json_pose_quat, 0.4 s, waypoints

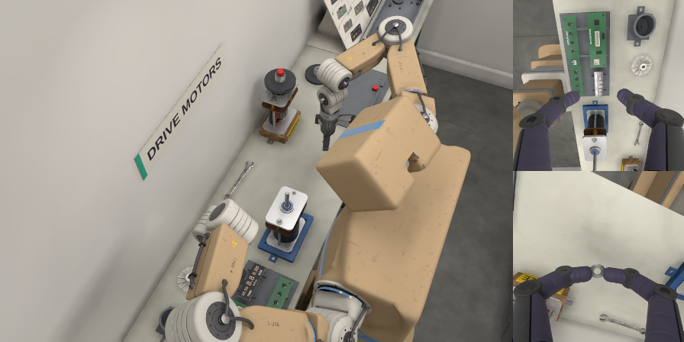R 272 -381 125, 1 -1 -100, -34 94 -1, 11, tips 0 -15 130, 0 13 130. L 296 216 316, 0 0 -100, 100 1 0, 46, tips 0 31 146, 0 -31 146. Base. Camera 3 551 1388, 28 -48 -83, -89 -45 -4
{"right": {"position": [0.272, -0.381, 0.125], "rotation": [0.004, -0.172, 0.985, -0.007], "gripper": 0.011, "thumb": [0.000, -0.015, 0.130], "index": [0.000, 0.013, 0.130]}, "left": {"position": [0.296, 0.216, 0.316], "rotation": [0.001, -0.703, -0.711, 0.000], "gripper": 0.046, "thumb": [0.000, 0.031, 0.146], "index": [0.000, -0.031, 0.146]}, "base": [0.000, 0.000, 0.000]}

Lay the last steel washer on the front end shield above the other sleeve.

{"right": {"position": [0.275, -0.231, 0.172], "rotation": [0.003, -0.358, 0.934, -0.001], "gripper": 0.000, "thumb": [0.000, -0.013, 0.128], "index": [0.000, 0.008, 0.128]}, "left": {"position": [0.296, 0.217, 0.316], "rotation": [0.000, -0.703, -0.711, 0.001]}}
